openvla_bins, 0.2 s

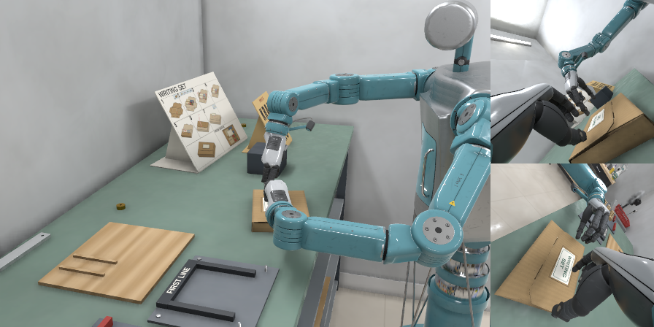R 73 54 1318, -7 83 56, -31 52 -80, 50, tips 15 3 124, 15 92 126, 6 44 74. L 68 103 1187, -13 34 93, 12 94 -33, 27, tips 14 -21 126, 21 -63 126, 4 -63 126. Base. Camera 583, -1 -94 -35

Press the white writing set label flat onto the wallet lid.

128 127 128 128 128 128 134 128 128 128 128 128 128 128 128 128 128 128 128 128 128 128 51 128 123 127 128 128 128 128 128 128 128 128 128
